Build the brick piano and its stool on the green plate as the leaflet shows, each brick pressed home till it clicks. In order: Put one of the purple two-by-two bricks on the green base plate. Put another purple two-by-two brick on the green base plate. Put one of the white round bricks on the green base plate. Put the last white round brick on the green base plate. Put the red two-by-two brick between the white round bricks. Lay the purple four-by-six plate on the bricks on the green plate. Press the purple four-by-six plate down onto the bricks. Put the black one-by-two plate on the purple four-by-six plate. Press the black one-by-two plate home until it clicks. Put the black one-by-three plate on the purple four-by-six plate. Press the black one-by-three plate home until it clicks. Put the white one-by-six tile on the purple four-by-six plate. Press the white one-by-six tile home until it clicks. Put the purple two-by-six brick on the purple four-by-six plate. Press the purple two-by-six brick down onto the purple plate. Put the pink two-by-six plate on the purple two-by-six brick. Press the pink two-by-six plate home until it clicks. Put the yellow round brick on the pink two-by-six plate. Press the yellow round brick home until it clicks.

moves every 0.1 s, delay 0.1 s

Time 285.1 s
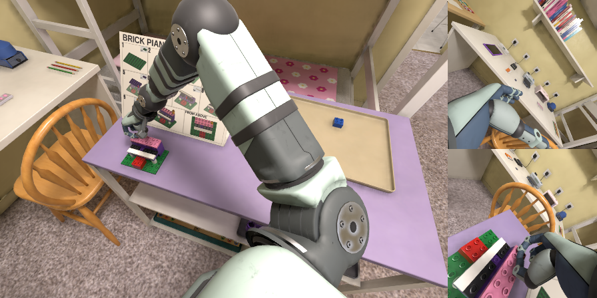C553 R431628360501600500405501531000t514534590i519540590m506537553r491536547e495529324 L373579260484492598594469512081t513510603i518411604m503411605r489410602e404523183 E453553

R502520500t502503499i498499500m500499503r500499503
R503521502t502506498i499496499m500499503r500499502
Rt502508498i500496499m499500500
R504516503m500501498r500501499
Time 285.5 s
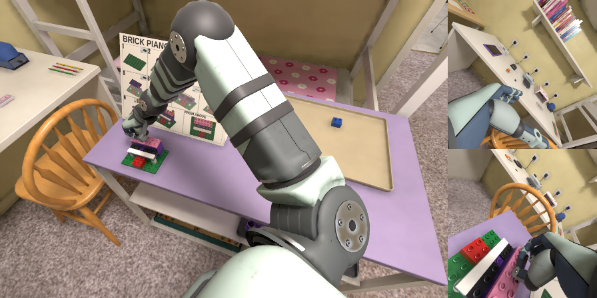C553 R429629361498600501405498530000t513531588i517540589m506537555r491535549e493531327 L373579261484492598594469512081t513510603i518411604m503411605r489410602e402524186 E453553

R505509503
R505499503r500501498
R505490503m500500499
R503486501
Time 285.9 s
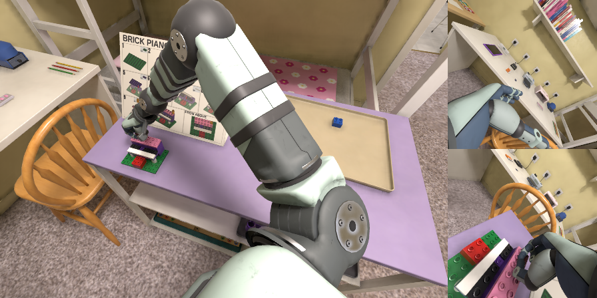C553 R431628360501600500405501531000t513533589i517541590m506538553r491536547e495529324 L373580260484492598594469512081t513510603i518411604m503411605r489410602e404523184 E453553

R502488498
hold
hold
Rt502502499i500498499
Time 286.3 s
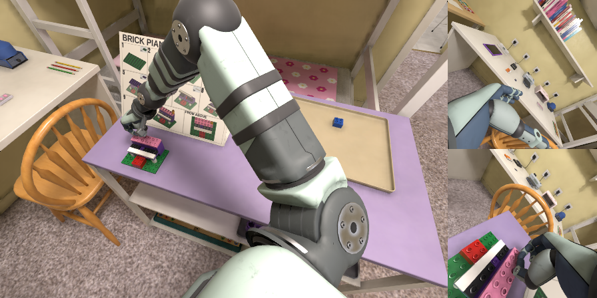C553 R432625360501600500405501531000t513534590i517541591m506538553r491536547e495527323 L373579260484492598594469512081t513510603i518411604m503411605r489410602e404523184 E453553

Rm500500501r500499501
Ri500499499m500499503r500499502
Rt501502499r500499503
Rt501502499m500500503
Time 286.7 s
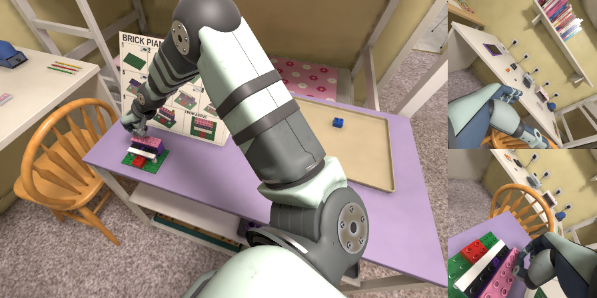C553 R432625360501600500405501531000t514533590i516542591m506537554r491535548e496527323 L373579260484492598594469512081t513510603i518411604m503411605r489410602e404523183 E453553

Rm500500502
Rr500500501
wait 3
Ri501499499
hold
Rt501501499
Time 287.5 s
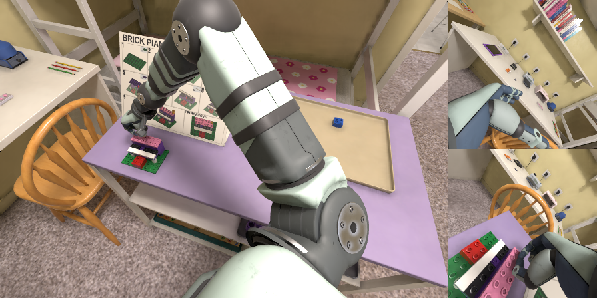C553 R432625360501600500405501531000t514533590i517542591m506537557r491535550e496527323 L373579260484492598594469512081t513510603i518411604m503411605r489410602e404523183 E453553

hold
hold
R507501500
R514502500
R518501501500501501500
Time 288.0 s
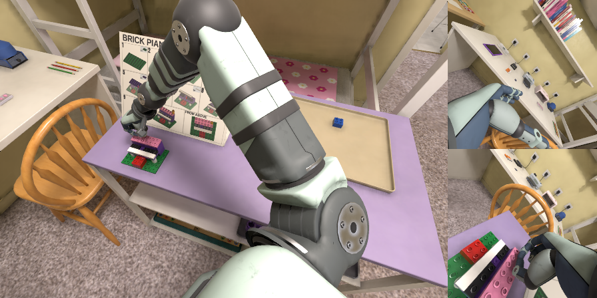C553 R433626360501600500405501531000t514533590i517542591m506537557r491535550e497526323 L373579260484492598594469512081t513510603i518411604m503411605r489410602e404523183 E453553

R517501501
R511503501t501502499
R504506500
R500511500
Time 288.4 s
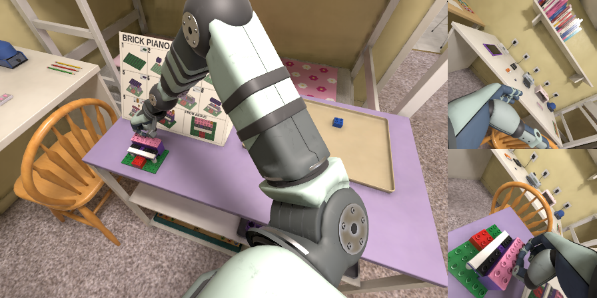C553 R438627360500600500405500532000t514533590i517542591m506537557r491535550e499526324 L373579260484492598594469512081t513510603i518411604m503411605r489410602e404523183 E453553

R500515500
R501516499
R502521499t501504500i500497499
R502520499t501506500i500495499m500500499r500500499
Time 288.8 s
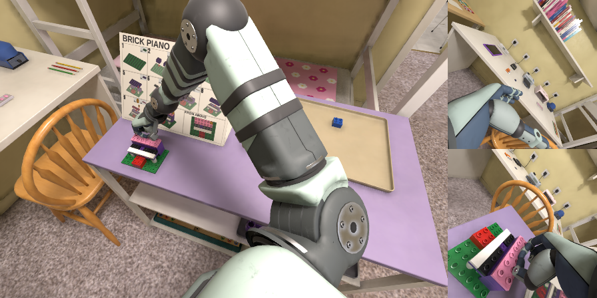C553 R437630362499600501405498532000t514533587i517542589m506537557r491535550e497529327 L373579260484492598594469512081t513510603i518411604m503411605r489410602e403523185 E453553

R503518499m500500498r500500498
R503511499i500495499
R503504499t502507500m500500498r500501498
R503495499m500501498
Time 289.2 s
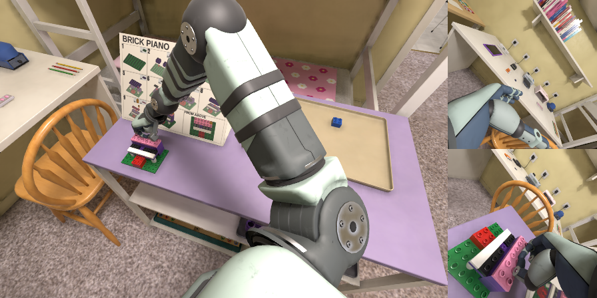C553 R437629361499600500405499532000t513534588i517542589m506537555r491535549e497528327 L373579260484492598594469512081t513510603i518411604m503411605r489410602e403523185 E453553

R503487499
R502487499r500500499
Rm500500499
hold
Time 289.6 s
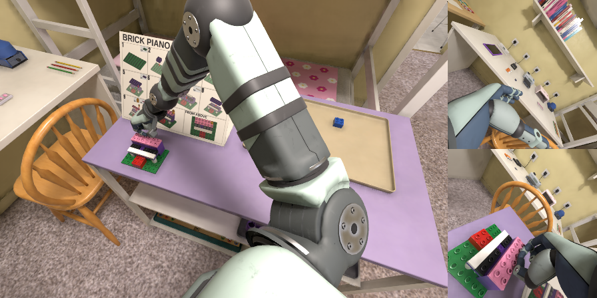C553 R438626360500600500405500532000t513535589i517542591m506538553r491536547e499525324 L373579260484492598594469512081t513510603i518411604m503411605r489410602e404523183 E453553

R501499500
hold
hold
R501499499t502503499i500496498m500501499r500501499
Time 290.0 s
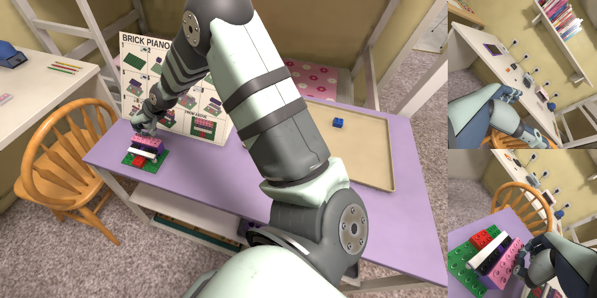C553 R438625360500600500405500532000t513535590i516542591m506538552r491536546e499525324 L373579260484492598594469512081t513510603i518411604m503411605r489410602e404523183 E453553

Rt501501500i500498499m500500501r500500501
Rt501500500m500499502r500499502
Ri500499499m500499503r500499503
Rm500499503
R500500499r500499502
R496501496t501501499m500500502
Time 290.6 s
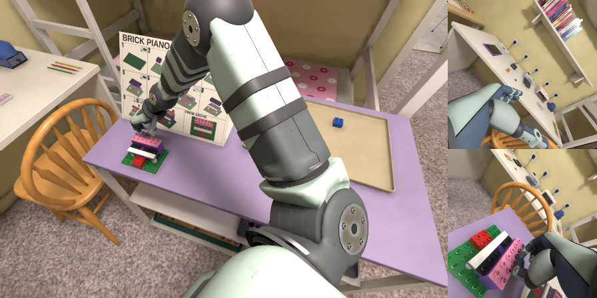C553 R438625360500600500405500532000t514533590i516543591m506537555r491535549e499525324 L373579260484492598594469512081t513510603i518411604m503411605r489410602e404523183 E453553

R492503494i501498499
R494505495499500499500
R498507498
R501510499500500500500
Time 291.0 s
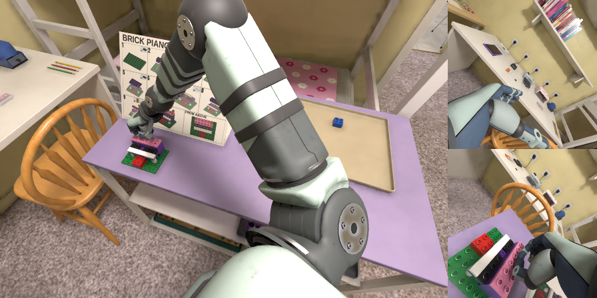C553 R436627359501600499405501532000t514533590i517542591m506537557r491534550e497527324 L373579260484492598594469512081t513510603i518411604m503411605r489410602e404523183 E453553

R501512500
R502515499
R503519499t501503499i500499500r500500501
R503519499t501506499i500497500r500501500
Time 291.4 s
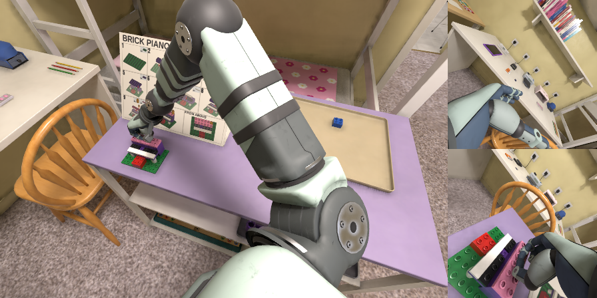C553 R434629360499600500405499532000t514532588i517541589m506537557r491534550e495529326 L373579260484492598594469512081t513510603i518411604m503411605r489410602e403523184 E453553

R503518499t501507499i500496500m500500498r500501498
R504511499i500496500
R504503499t502508500m500500498
R504495499i500495499m500500498r500501498
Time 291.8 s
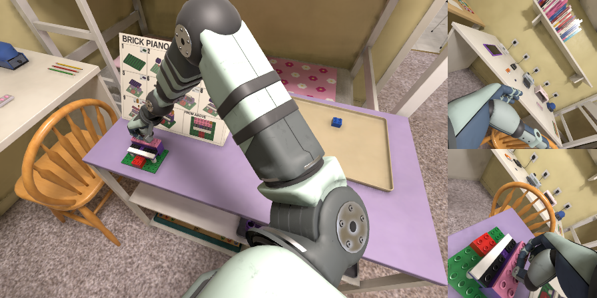C553 R435629359499600499405499532000t514532588i517541589m506537555r491535549e496528325 L373579260484492598594469512081t513510603i518411604m503411605r489410602e403523185 E453553

R503489499t502507498
R502489499m500501498
R502493499t501506497
hold
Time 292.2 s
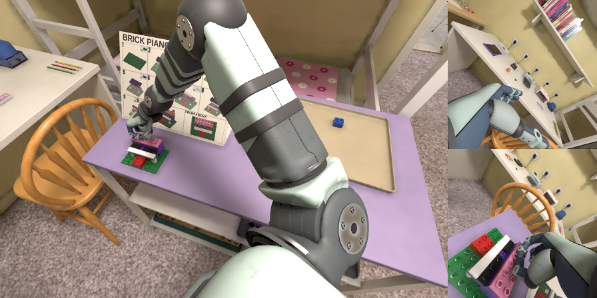C553 R436626358501600499405501532000t514534590i519541591m506538553r491536547e497525323 L373579260484492598594469512081t513510603i518411604m503411605r489410602e404523183 E453553

hold
hold
Rt502504498i498498498m500500499r500500499
Rt501501499i498500500m500500501r500499500
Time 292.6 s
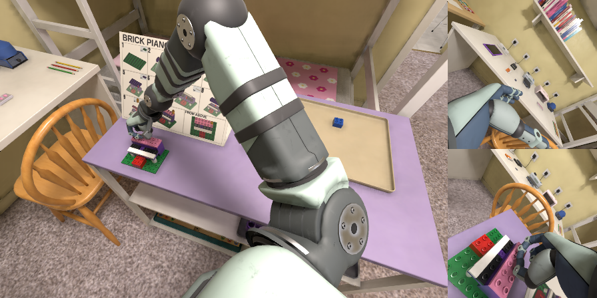C553 R436626358501600499405501532000t514534590i519541591m506538553r491536547e497525323 L373579260484492598594469512081t513510603i518411604m503411605r489410602e404523183 E453553

Rm500499502r500499502
Rt501501499i500499499m500499503r500499503
Rm500499503
Rr500500502
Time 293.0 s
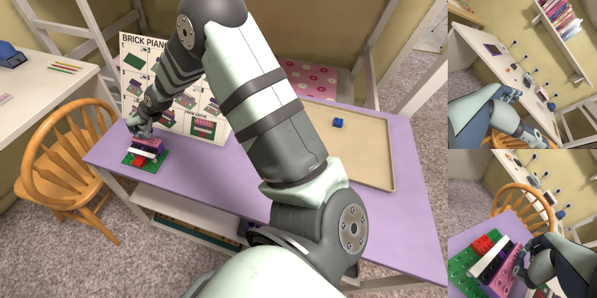C553 R436626358501600499405501532000t514533590i517542591m506537554r491535548e497525323 L373579260484492598594469512081t513510603i518411604m503411605r489410602e404523183 E453553

R504500502m500500502
R506502504
R505504504
R502506502501500501500
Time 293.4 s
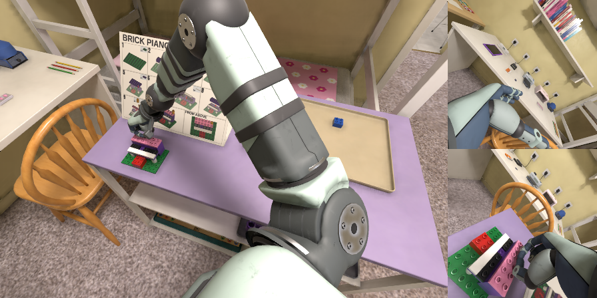C553 R437627360501600499405501532000t514533590i517542591m506537557r491535550e498526324 L373579260484492598594469512081t513510603i518411604m503411605r489410602e404523183 E453553

R501509500
R501513499
R501514499
R502519499499500499500t501504499i500497499
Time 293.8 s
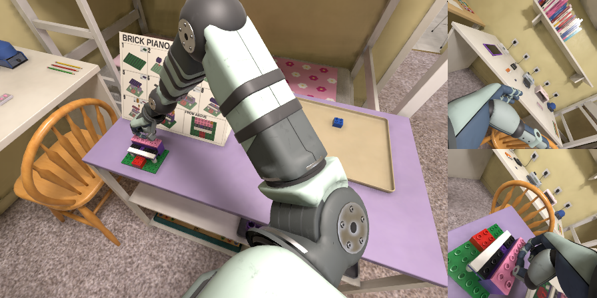C553 R437629361499600501405499532000t514533589i517542590m506537557r491535550e497528325 L373579260484492598594469512081t513510603i518411604m503411605r489410602e403523184 E453553

R502519499t501506498i500495498m500500498r500500499
R502517499t502507499r500500498
R503511499m500500498
R503503500m500500498r500501498
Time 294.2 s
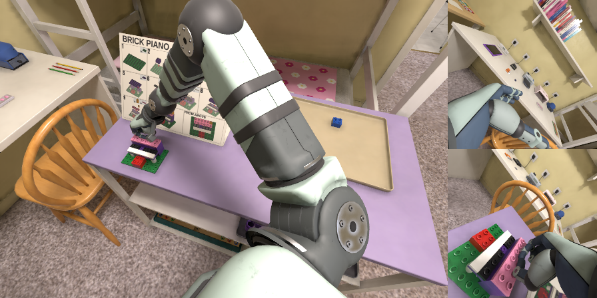C553 R436630361499600501405499532000t513533587i517541588m506537555r491535549e496529326 L373579260484492598594469512081t513510603i518411604m503411605r489410602e403524185 E453553

R503494500
R502488499i501495499m500501498
R502488499r500500499
hold
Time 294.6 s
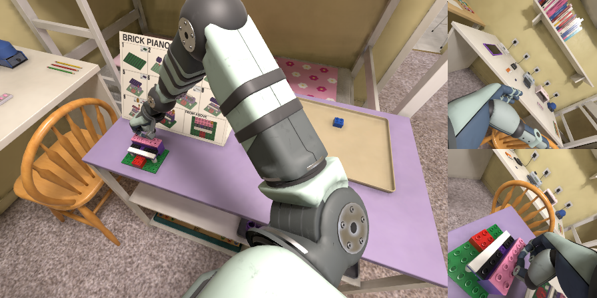C553 R437627360501600499405501532000t513534590i517541591m506537553r491536548e498525323 L373579260484492599594469512081t513510603i518411604m503411605r489410602e404523183 E453553

Rt502506497
Ri499495497
hold
R501499499
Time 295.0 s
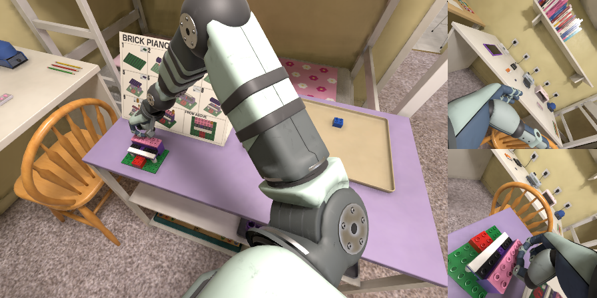C553 R437626360501600500405501532000t514534590i519541591m506538553r491536547e498525324 L373579260484492598594469512081t513510603i518411604m503411605r489410602e404523183 E453553

Rt501502500i498500500
Rt501501499m500500501r500500501
Rm500499502r500499502
Rm500499503r500499503
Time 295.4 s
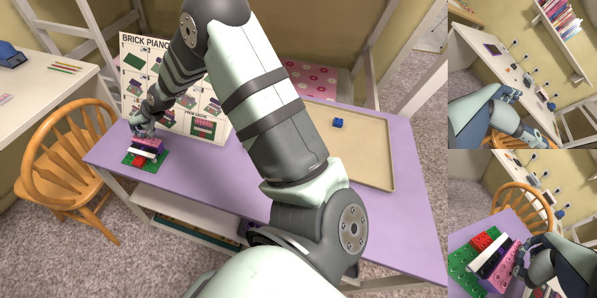C553 R437626360500600500405501532000t514534590i517542591m506538553r491536547e498525323 L373579260484492598594469512081t513510603i518411604m503411605r489410602e404523183 E453553

Rm500499503
R501499500i500499499
R501494500r500500501
R501489500
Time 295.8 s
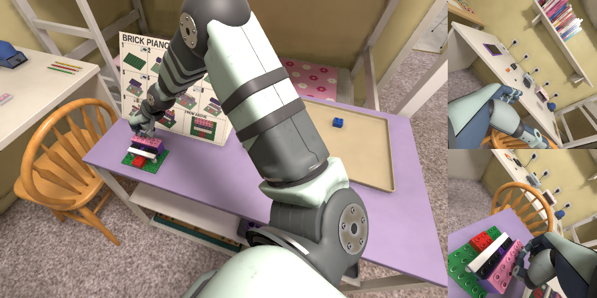C553 R437626360501600500405501532000t514533590i517542591m506537556r491535550e499525323 L373579260484492598594469512081t513510603i518411604m503411605r489410602e404523183 E453553

R501490499
hold
hold
hold
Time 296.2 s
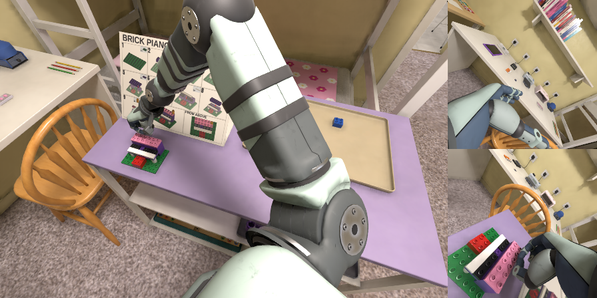C553 R437623360501600500405501532000t514533590i517542591m506537557r491535550e499523322 L373579260484492598594469512081t513510603i518411604m503411605r489410602e404523183 E453553

R501500500t501500500i500501501m500500501
Rt501493508i499510510m499499510
Rt499477514i500528515m498507530r500499502
Rt498465514i502540512m499530545r500499503
Rt498466507i504536503m500548537r500499504
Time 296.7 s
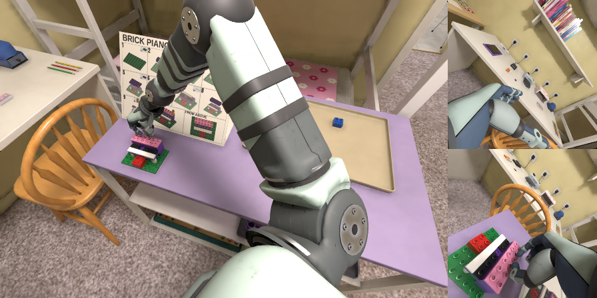C553 R437623360501600500405501532016t514520601i516561605m505537577r491534551e499523322 L373579260484492598594469512081t513510603i518411604m503411605r489410602e404523183 E453553

Rt500478500m500541519r500500503
Rt500488497m502523503
Rm501513499
Rt500497499
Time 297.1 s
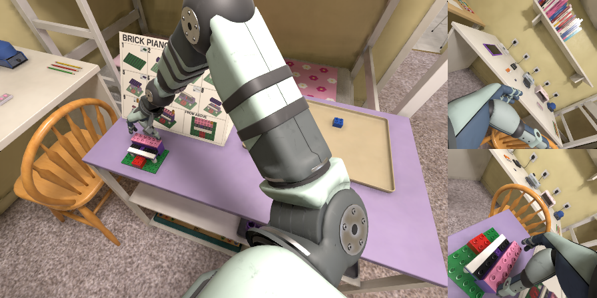C553 R437623360501600500405501532081t513491603i519588605m505584605r491534555e499523322 L373579260484492598594469512081t513510603i518411604m503411605r489410602e404523183 E453553

R501497500t500506501i500498501m500497500
R501488500500501501500t500510501i500494500m500490500
R501476499501502501500t500513501i500491500m500487500
R502461499501505502500t500512500i501490500m500489500
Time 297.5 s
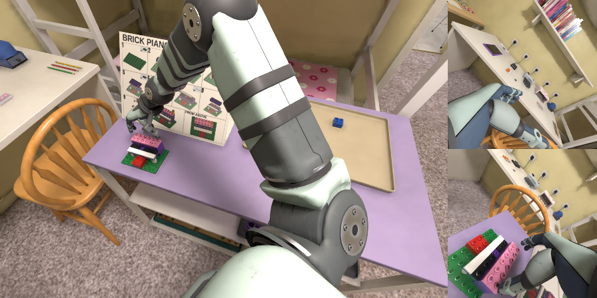C553 R437618360500600500406500533068t513499604i519582605m505578605r491534555e501521320 L373579260484492598594469512081t513510603i518411604m503411605r489410602e404523183 E453553

R503451499502508502500t500511500i501490500m500489500
R503444499502511503500t500511500i500490500m500489500
R504443499502512503500t500512500i500489500m500489500
R505442501501514502500t500510500i500489500m500495500
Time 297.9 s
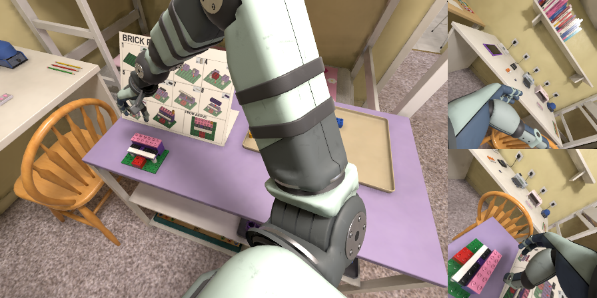C553 R438596360496600503411495546042t513512604i520569605m505565605r491534555e508509310 L373579260484492598594469512081t513510603i518411604m503411605r489410602e404523183 E453553

R508442503501515502500t500503500i500490500m500495500
R516447506501516503500t500502500i500495500m500497500
R526455510501517502500t500499500i499500500m500499500
R539473516500518502500t500505499i500499499m500498499
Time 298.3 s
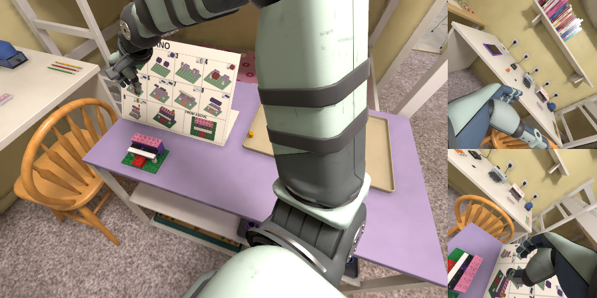C553 R444574363494600506425491565031t513517604i520561605m505560605r491534555e515501299 L373579260484492598594469512081t513510603i518411604m503411605r489410602e404523184 E453553

R548489520500518502500t500501500i500498500m500499500
R554499522500519501500i501500500m501500500
R556501521500519500500t500503500i500498500m500498500
R555500518500519500500t500501500i500499500m500499500e507495489
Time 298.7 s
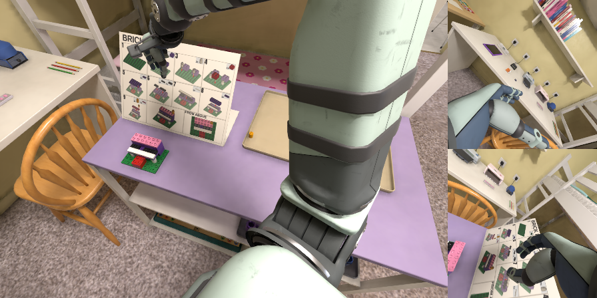C553 R465572372494600508445490583029t513519604i520560605m506560605r491534555e524498295 L373579260484492598594469512081t513510603i518411604m503411605r489410602e404523184 E453553

R555500514500520501500t500502500e492495481
R555500509500520501500t500499500m500501500e482497476
R556500506500520500500e482499479
R557500502499520500500e485500483
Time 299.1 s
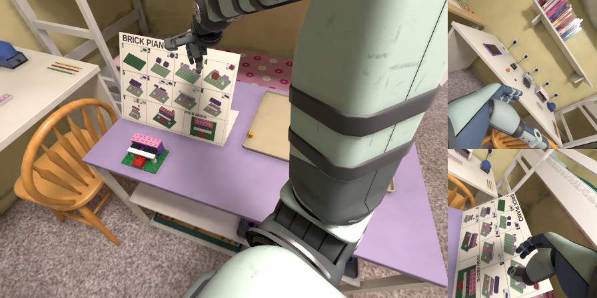C553 R485572376495599509468490594027t513520604i520559605m505559605r491534555e521497289 L373579260484492598594469512081t513510603i518411604m503411605r489410602e403523184 E453553

R558500499499520500500e488500486
R558500497499519500500e491501489
R556504496498519500500e491502494
R549517495498519500500e481506505
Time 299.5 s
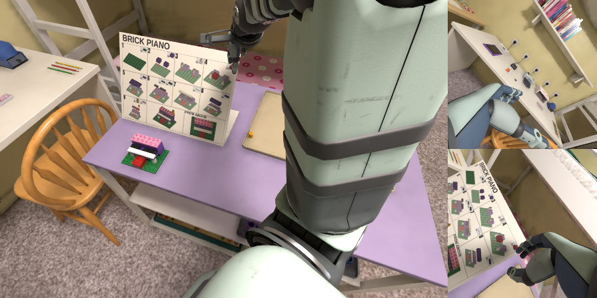C553 R512572376497600509500491600028t513519604i520559605m505559605r491534555e516497282 L373579260484492598594469512081t513510603i518411604m503411605r489410602e403523184 E453553

R540531496498519499500e472510516
R525545498498518499500e471514526
R513553499498516500500e475517533
R508557499498516501500e476521537
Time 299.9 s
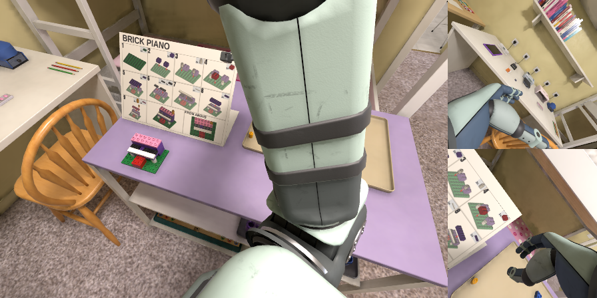C553 R523586375499600507523494597028t513519604i520559605m505559605r491534555e508500288 L373579260484492598594469512081t513510603i518411604m503411605r489410602e403523184 E453553

R505557500498515501500
R504558500497514500500
R502555500497512500500e484529539
R502550500498510500500e487530535
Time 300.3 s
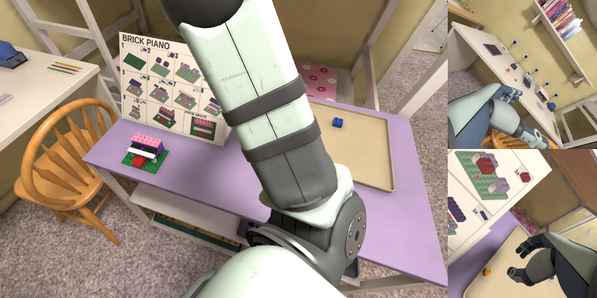C553 R525614375500600502544498590028t513519604i520559605m505559605r491534555e497513308 L373579260484492598594469512081t513510603i518411604m503411605r489410602e404523184 E453553

R502542500498507500500
R501532499499504500500
R501522499
R500513499
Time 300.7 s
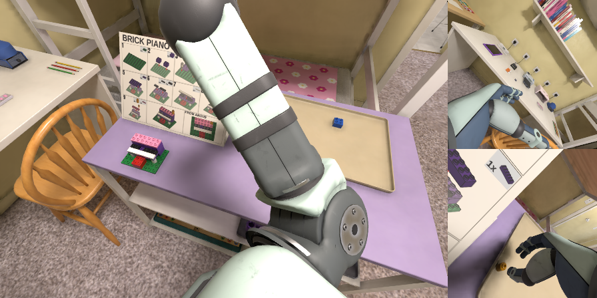C553 R525628374500600500551500586028t513519604i520559605m505559605r491534555e493523317 L373579260484492598594469512081t513510603i518411604m503411605r489410602e404523183 E453553

R500507500500500500500
hold
hold
hold
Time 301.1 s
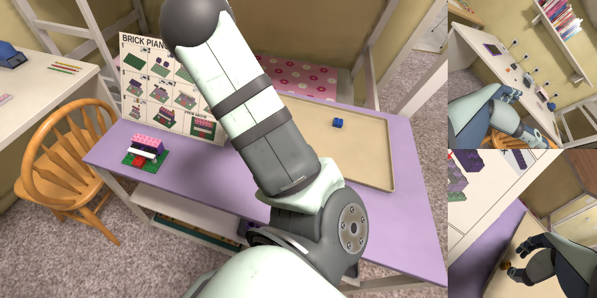C553 R525630375500600500551500586028t513519604i520559605m505559605r491534555e493524318 L373579260484492598594469512081t513510603i518411604m503411605r489410602e403523183 E453553

hold
R501500499
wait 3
R501511499
R502521498
R502521498
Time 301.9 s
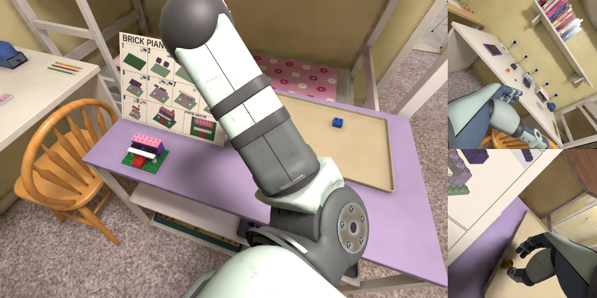C553 R525633374500600500551500586028t513519604i520559605m505559605r491534555e492526319 L373579260484492598594469512081t513510603i518411604m503411605r489410602e403523184 E453553

R501513499
R500506500500500500500
hold
R501500500
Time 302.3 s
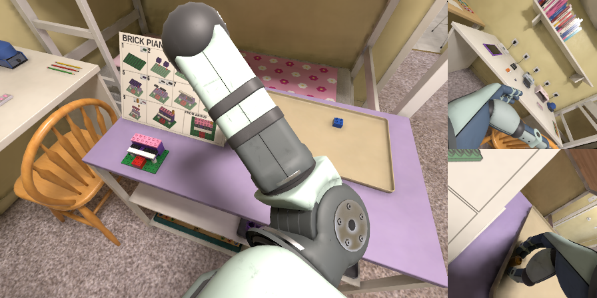C553 R525638374500600500551500586028t513519604i520559605m505559605r491534555e491531323 L373579260484492598594469512081t513510603i518411604m503411605r489410602e404523183 E453553

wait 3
Rt500503500i500497500m500497500
Rt500504500i500496500m500496500
Ri500496500m500496500
Rt500504500i500496500m500496500
